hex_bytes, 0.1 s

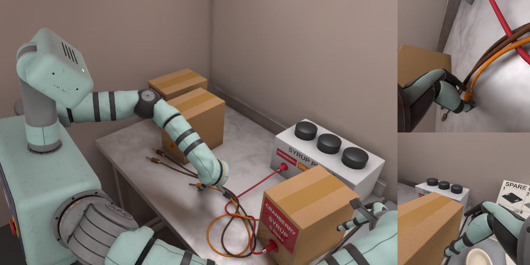R 358 619 499, -38 81 45, 78 1 63, 54, tips 13 -5 105, 13 85 105, 6 37 62. L 10 813 797, -41 90 13, -31 0 -95, 15, tips 13 -20 105, 13 -59 105, 5 -37 63. Base. Camera 828, 0 60 80, 100 0 0

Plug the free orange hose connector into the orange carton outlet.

7FB801801800800800573800800800800800800800800800800800800800800800DA88027CF80080382D800800800800800800800
